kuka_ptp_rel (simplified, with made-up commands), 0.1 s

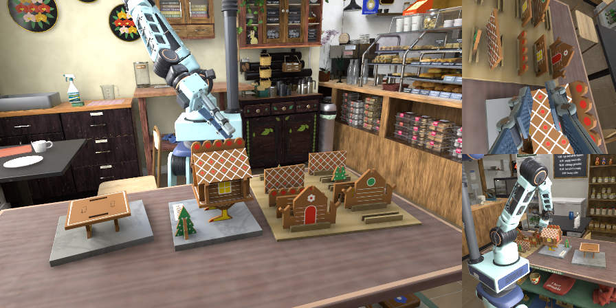R joints 85 32 83 138 36 18 18, 446 104 222, 41 62 -67, 71 24 66, 22. Torso joints 409. Base. Camera 1284 114 427, -95 0 -31, 1 100 -4

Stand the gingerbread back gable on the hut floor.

PTP_REL {A1 -6.68, A2 -5.08, A3 -2.91, A4 -1.87, A5 1.44, A6 1.28, A7 5.39}
